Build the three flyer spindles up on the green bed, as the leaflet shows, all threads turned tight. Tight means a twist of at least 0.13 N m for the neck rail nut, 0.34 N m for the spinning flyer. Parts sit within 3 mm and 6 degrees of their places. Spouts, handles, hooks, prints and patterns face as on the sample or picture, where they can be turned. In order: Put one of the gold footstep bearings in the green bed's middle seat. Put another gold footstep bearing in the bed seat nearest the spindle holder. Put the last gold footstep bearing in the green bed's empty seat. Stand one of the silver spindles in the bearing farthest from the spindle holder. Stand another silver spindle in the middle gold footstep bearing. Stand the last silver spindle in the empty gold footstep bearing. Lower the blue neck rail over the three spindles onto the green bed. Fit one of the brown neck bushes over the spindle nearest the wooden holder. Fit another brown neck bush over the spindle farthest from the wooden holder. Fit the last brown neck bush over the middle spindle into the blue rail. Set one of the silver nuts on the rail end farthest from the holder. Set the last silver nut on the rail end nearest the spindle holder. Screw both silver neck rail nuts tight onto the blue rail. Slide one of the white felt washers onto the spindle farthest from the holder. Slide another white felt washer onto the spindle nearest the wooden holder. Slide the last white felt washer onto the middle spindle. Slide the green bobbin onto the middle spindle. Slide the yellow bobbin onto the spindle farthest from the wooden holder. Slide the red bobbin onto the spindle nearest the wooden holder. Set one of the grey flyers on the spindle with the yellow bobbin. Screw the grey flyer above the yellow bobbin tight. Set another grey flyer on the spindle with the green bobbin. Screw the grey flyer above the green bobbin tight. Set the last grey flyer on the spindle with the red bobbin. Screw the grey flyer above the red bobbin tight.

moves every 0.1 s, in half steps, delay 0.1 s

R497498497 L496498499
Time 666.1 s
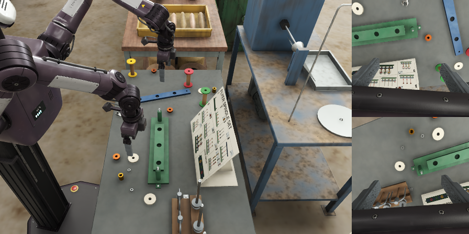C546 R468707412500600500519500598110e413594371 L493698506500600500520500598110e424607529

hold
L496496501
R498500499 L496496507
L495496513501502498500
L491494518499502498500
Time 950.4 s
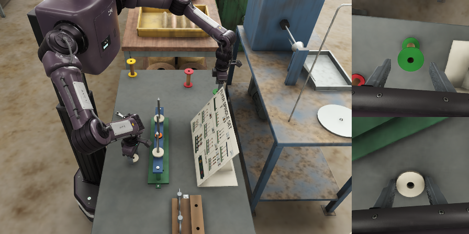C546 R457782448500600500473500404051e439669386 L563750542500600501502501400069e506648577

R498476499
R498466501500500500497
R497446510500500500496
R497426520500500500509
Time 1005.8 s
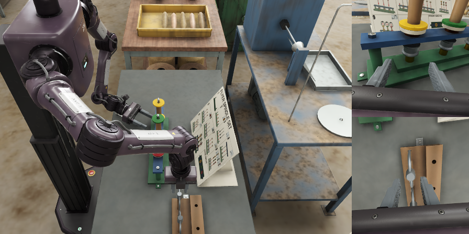C546 R510744384500600500600500503035e460631350 L473769495590524463462500408066e418691559

R500532500
R500536500
R498530499
R498520501
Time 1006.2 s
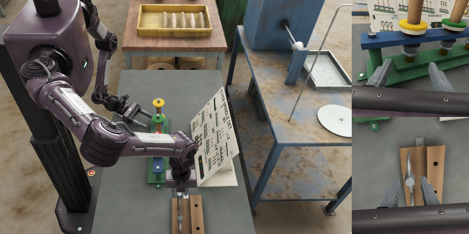C546 R510750384500600500600500503035e462633352 L473769495590524463462500408066e418691559

hold
R498500501
R498498501502500501465
hold
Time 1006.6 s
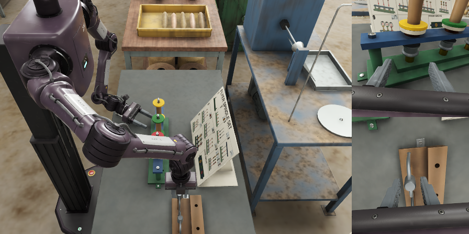C546 R510753384500600500600500503035e462635353 L473769495590524463462500408066e418691559

hold
hold
hold
hold
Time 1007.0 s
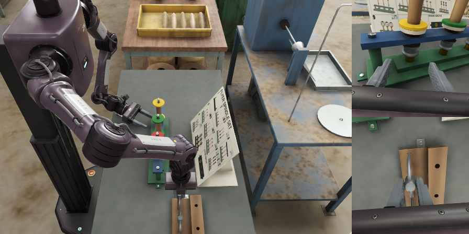C546 R510753384500600501600500503020e462635352 L473769495590524463462500408066e418691559

R498498499
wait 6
R498482501 L498498499500500500489
R498466501 L500498500e495496505
R499444502 L509498498e497496505
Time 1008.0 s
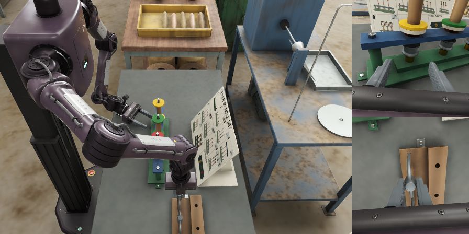C546 R510752384500600501600500503020e462634352 L473769495590524463462500408066e418691559

R499424504498498499500 L520498493500500500500e504498501
R497410512498494499500 L539498485e514500495
R494406523500488500500 L551500480
R493404535500482500500 L546500481
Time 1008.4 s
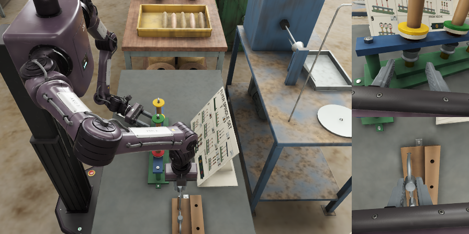C546 R510734385500600500600500506020e457625348 L480769493590524463462500408055e420691558

R490404545500478500500 L535498486
R486406554500476500500 L525498492
R484410562500474500500 L518498494
R481418572500470500500e518448527 L509500496
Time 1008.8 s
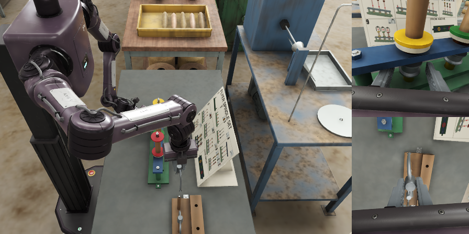C546 R508714395501600500597499523020e457618349 L488768489590524463462500408055e422692557

R477426579499468502500e525440540 L502500499500500500460
R473438586499468502500e528450544 L498498501500500500460
R472448592500466500500e528450551 L498498501500500500460
R469460595500464500500e530454558
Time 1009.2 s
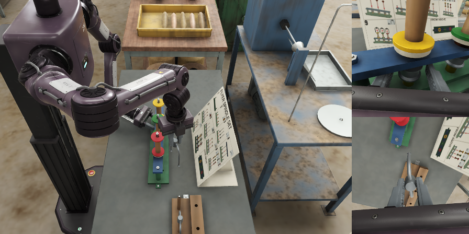C546 R503699413500600500589500546020e462606358 L488769489590524463462500408048e422692556

R468470599500464500500e533466562 L498500501500500500460
R466480601500466500500e536478567
R467486601502466501500e535484571 L498500501
R467494603502464501500
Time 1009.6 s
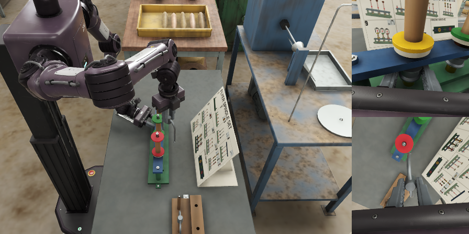C546 R497693435500600499573500568020e470599373 L488768489590524463462501408038e423692556

R467498603501464498500
R467502603501466498500
R469506603500466500500
R471512602500466500500
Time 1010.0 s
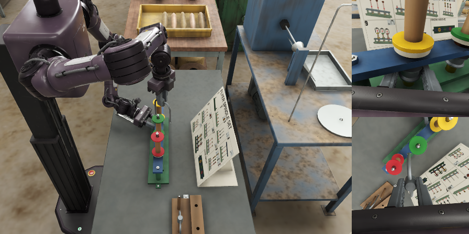C546 R491694454501600500555500583020e475599387 L488768489590524463462501408038e423692556

R474516599502468501500
R478520593502470501500
R480522584502474499500
R486518560501480498500
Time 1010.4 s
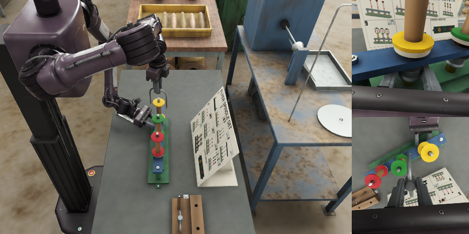C546 R485698479500600500531500595020e479601413 L488768489590524463462501408038e423692556

R491512535501488498500
R496504514 L498500501499500502500
hold
hold
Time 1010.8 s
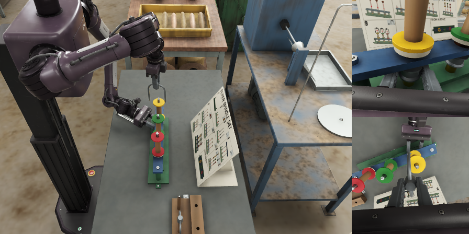C546 R484701486501600500523500597020e479602418 L488768489590524463461501408038e423691557

R497498497
hold
hold
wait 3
R500510500
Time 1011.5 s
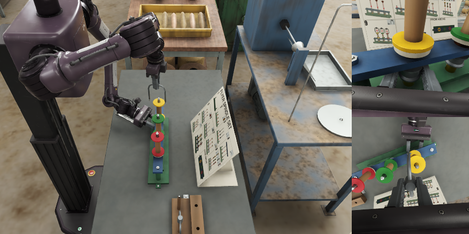C546 R484701486501600500523500597020e479602418 L488768489590524463461501408038e423691557

R501526504499500502500
R503548513
R506562518499500502500
R502560515
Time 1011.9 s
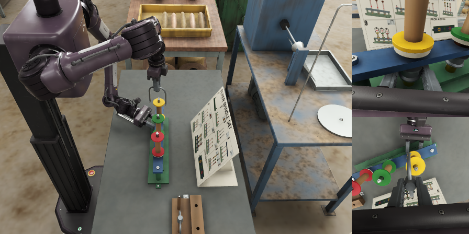C546 R485709488499600500523500597020e480609423 L488768489590524463461501408038e423691557

R502546509502500501500
R499530504
R498516499
R499508498
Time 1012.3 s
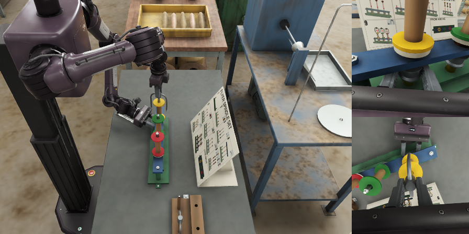C546 R486719490499600500523500597020e480614425 L488768489589524463461501408038e423691557

R499506498500506500500
R498502499500544500500
R498502499500582500500
R498502499500600500500
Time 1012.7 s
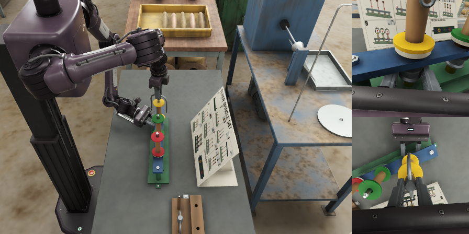C546 R486720490499600500544501590020e481617424 L489768489590524462461499408037e423691557

R498502499500606500500
R498502499500606500500
R499502498502604499500e506528485
R499502498502604499500e502508494
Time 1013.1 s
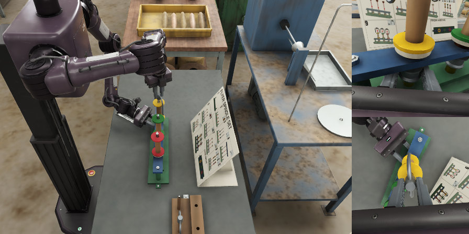C546 R486720491499600500591501542020e482622422 L489768489590524462462499408037e423691557

R498502499500606500500
R496502499501606498500e500502500
R496502499501606498500e500494500
R498502499501604498500e499498502
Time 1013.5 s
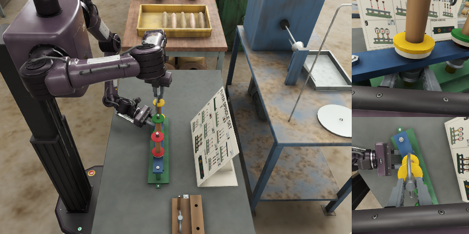C546 R486720490500600501590500456020e483623422 L489768489590524462461500408037e423691556

R498502499501604498500e499498502
R499502498501606498500e500506500
R499502498501606498500e499502502
R499502498501604498500e499500504
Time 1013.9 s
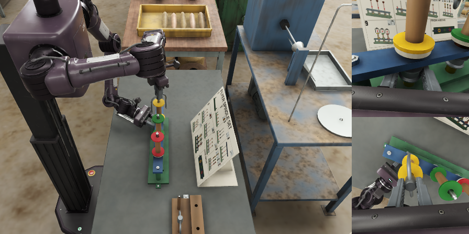C546 R486720490501600500532500405020e482623422 L489768489590524463462500408037e423692557

R498502499501604498500e499498504
R498502499501606498500e498498506
R498502499501606498500e499502504
R498502499501604498500e499500504
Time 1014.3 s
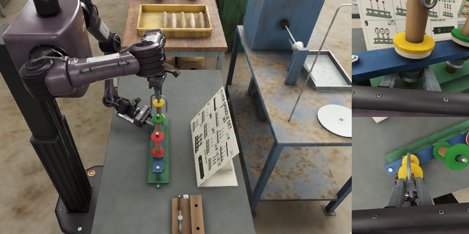C546 R486720490501600499455499410020e482623423 L489768489590524462461499408037e423692557

R498502499501604498500e499498502
R499502498501604498500e499500502
R498502499501606498500e500504500
R498502499501606498500e500502500
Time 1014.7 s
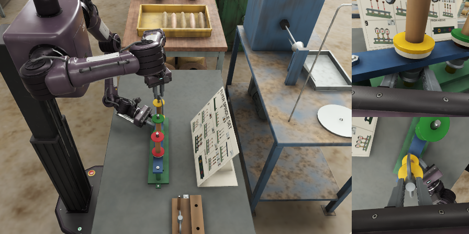C546 R486720490500600498409499459020e482623424 L489768489590524462461499408037e423692557

R498502499501604498500e499500502
R498502499501604498500e500502500
R498502499501606498500e500498500
R498502499501606498500
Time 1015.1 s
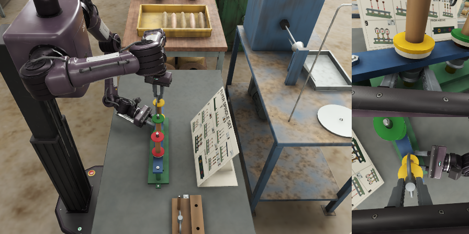C546 R486720490499600498406500535020e482623424 L489768489590524462462499408037e423692557

R499502498501598498500e504522491
R499502498501560498500
R499502498501522498500
hold
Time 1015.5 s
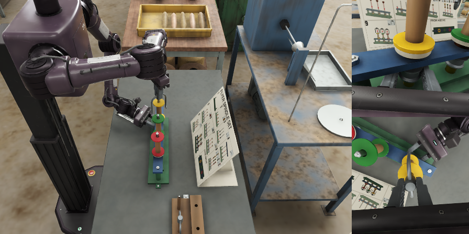C546 R486720490498600499449500586020e483625422 L489768489590524462461499408037e422691556

hold
R499498498500500500500
hold
hold
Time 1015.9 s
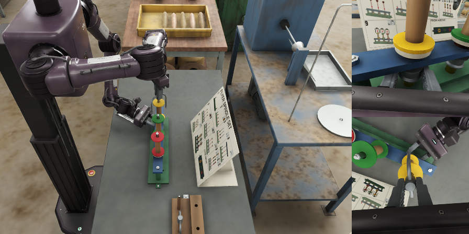C546 R486720490498600499449500586020e483625422 L489768489590524462462499408037e423691556

hold
R498498499500500500510
hold
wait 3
R497500497
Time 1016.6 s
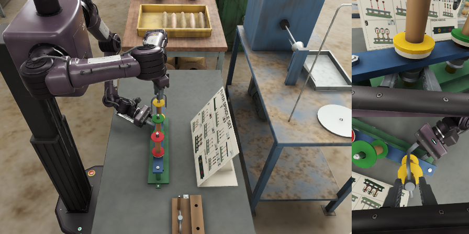C546 R486720491498600499449500586030e483625422 L489768489590524463462499408037e423691556

R497500497501498498500
R499490498501486498500
R499478498500468500500e497468503
R499480498500440500500e494450509
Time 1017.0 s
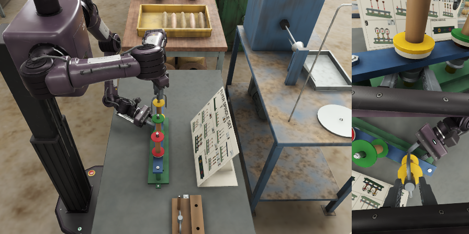C546 R486719491499600499443500582030e482622423 L489768489590524463462500408037e423691556

R499490498500410500500
R499498498500396500500
R499500498502394501500
R499498498502394501500
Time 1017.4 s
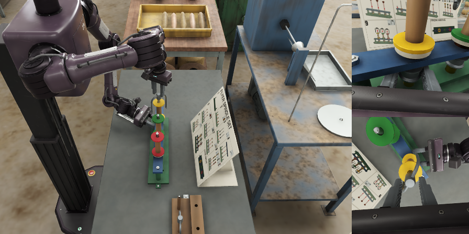C546 R486717490500600498404500528030e481614425 L489768489590524463462500408037e422691556

R499498498501394498500
R499498498500392500500e485464517
R499498498500392500500
R498498499502392501500
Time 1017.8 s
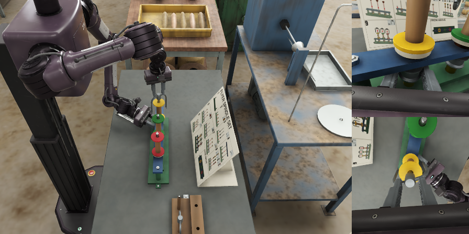C546 R486717490500600499414500450030e478607428 L489768489590524463462500408037e423691556

R497500497502392501500e498492501
R499500498500394500500e503506497
R499498498500394500500e500502500
R498498499500392500500e500500500
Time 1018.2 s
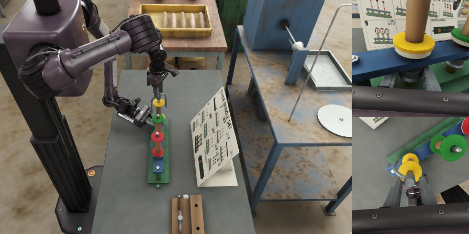C546 R486717490500600500477500403030e477606428 L489768489590524463462500408037e423691556

R498498499501392498500e503504497
R499500498502394501500
R497500497500392500500e498494499
R497498497500392500500e502506499
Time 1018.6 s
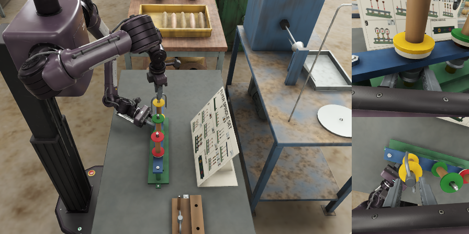C546 R486717490500600500555500416030e477605428 L489768489590524463462500408037e423691556

R496498499500392500500e503506497
R499498498500392500500e500500500
R499500498500392500500e499500502
R499500498500392500500e500500500
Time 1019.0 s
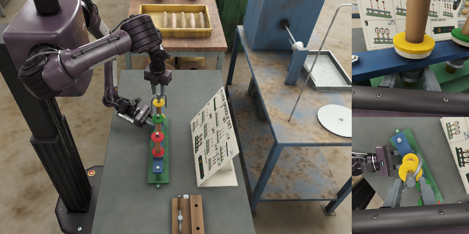C546 R486717490500600500596500473030e477605428 L489768489590524463462500408037e423691556

R499498498500394500500e499500502
R499498498500394500500e500500500
R499500498500392500500e502504499
R499500498500392500500
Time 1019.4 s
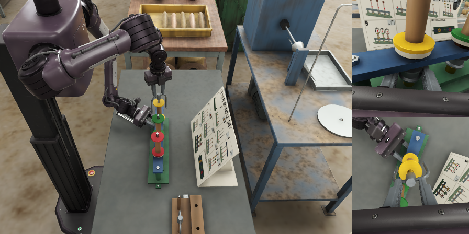C546 R486717490500600500580500560030e477605428 L489768489590524463462500408037e423691556

R498500499502396501500e491486512
R496500499502428501500
R497500497500470500500
hold
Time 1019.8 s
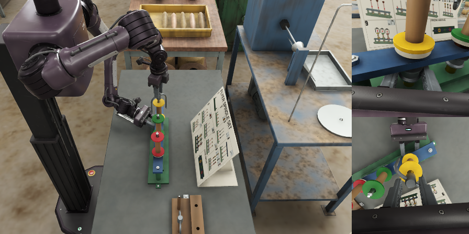C546 R486717490499600500530500596030e476603430 L489768489590524463462500408037e423691556

R499500498500502500470
hold
hold
hold
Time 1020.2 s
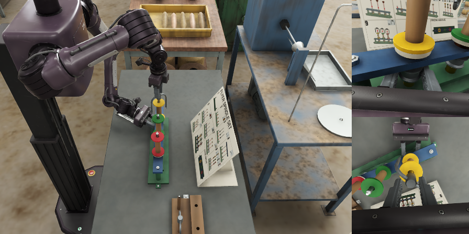C546 R486717490499600500530500596027e476603430 L489768489590524463462500408037e423691556

hold
hold
R499498498500502500500
R499498498500536500500
R499498498500578500500
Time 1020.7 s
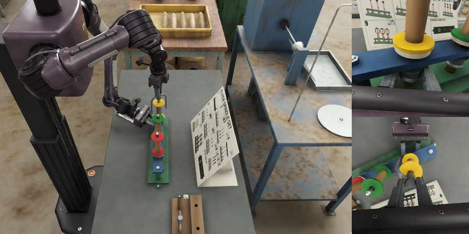C546 R486717490499600500533500594020e476604429 L489768489590524463461500408037e423691556

R499498498500600500500
R499498498500606500500
R499498498500606500500
R499498498500606500500
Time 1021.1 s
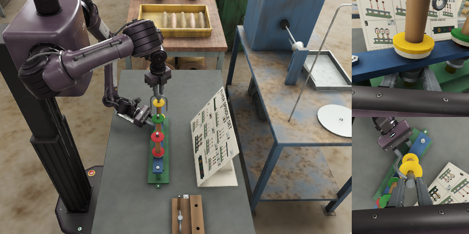C546 R486717490500600500589500546020e480611425 L489768489590524463461500408037e423691556

R498498499500604500500
R499498498500604500500
R499500498500606500500
R499500498501606498500
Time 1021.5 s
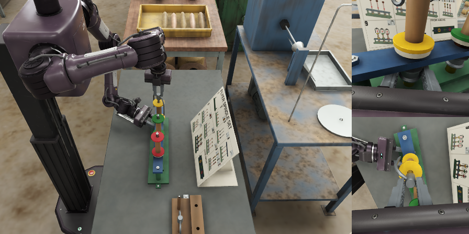C546 R486717490500600500595501469020e482619422 L489768489590524463461500408037e423691556

R497500497499606498500e502512499
R497500497498606499500e499500504
R499500498500604500500e499496504
R497500497498604499500e499498504
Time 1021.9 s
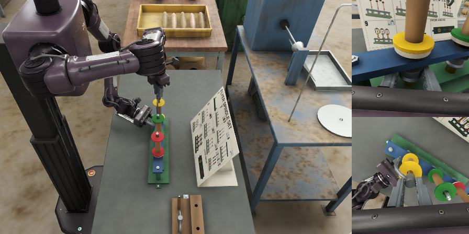C546 R486717490500600500543500410020e482621421 L489768489590524463461500408037e422691556

R499500498498606499500e498500506
R496500499500606500500e499504502
R496500499500606500500e499502504
R496500499500606500500e499498504
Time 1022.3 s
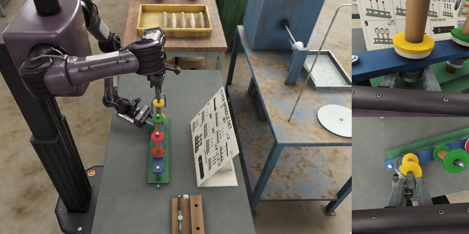C546 R486717490500600500466500406020e482621422 L489768489590524463461500408037e422691556

R499500498500606500500e499500502
R499500498500606500500e499500502
R498500499500606500500e499504502
R498500499500604500500e499502502
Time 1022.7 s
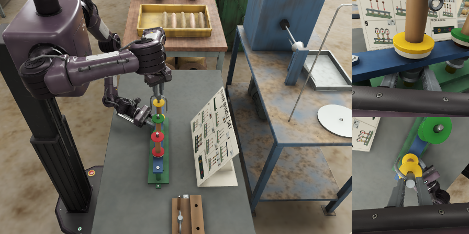C546 R486717490500600500409500460020e482620422 L489768489590524463461500408037e423691556

R498500499500606500500e499500502
R499500498501606498500e499500502
R497500497501606498500e500498500
R499500498501606498500e501504498
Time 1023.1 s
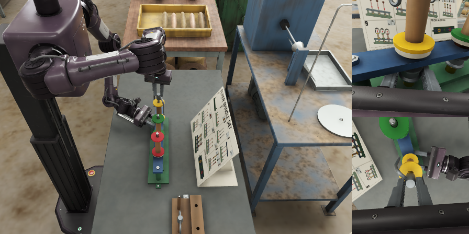C546 R486717490499600500407500537020e482620422 L489768489590524462461500408037e422691556

R499500498500606500500
R499500498500602500500
R499500498500570500500
R499500498500528500500
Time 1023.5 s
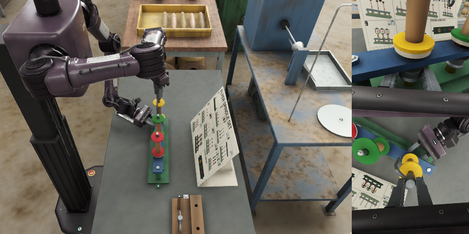C546 R486717490500600500458500591020e483625421 L489768489590524463461500408037e423691556

hold
hold
R499500498500500500510
hold
hold
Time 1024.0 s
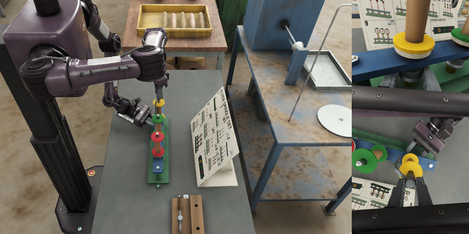C546 R486717490499600500464500593020e483625420 L489768489590524463461500408037e423691556

hold
hold
hold
R497498497500484500500
R497496497500442500500e498478506
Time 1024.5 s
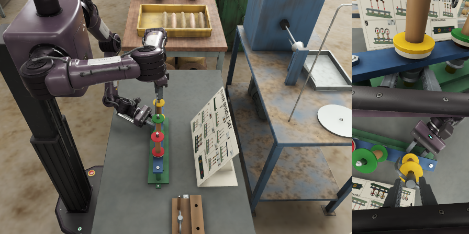C546 R486718490499600500462500593030e483625421 L489768489590524463462500408037e423691556

R498494499501406498500
R498496499501396498500e493462513
R496500499500398500500
R498498499500398500500
